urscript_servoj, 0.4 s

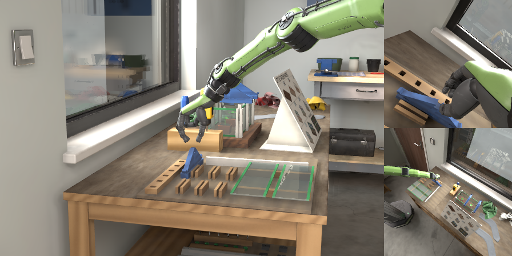R joints -58 74 29 30 122, 78 -828 111, 0 0 -100, 56 -83 0, 22, tips 15 29 124, 24 65 125, 7 65 125, -10 40 66. Torso joints 769. Base. Camera 1117 355 451, -65 -74 -19, -75 66 0
servoj([-1.0080, 1.2972, 0.5016, 0.5247, 2.1244])
rq_move(197)
set_thumb([0.015, 0.029, 0.124])
set_index([0.024, 0.065, 0.125])
set_middle([0.007, 0.065, 0.125])
set_ring([-0.010, 0.040, 0.066])
set_torso([0.769])
set_base([0.000, 0.000, 0.0000])

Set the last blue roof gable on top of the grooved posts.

servoj([-1.0079, 1.2974, 0.5034, 0.5222, 2.1247])
rq_move(198)
set_torso([0.723])
set_base([0.000, 0.000, 0.0002])
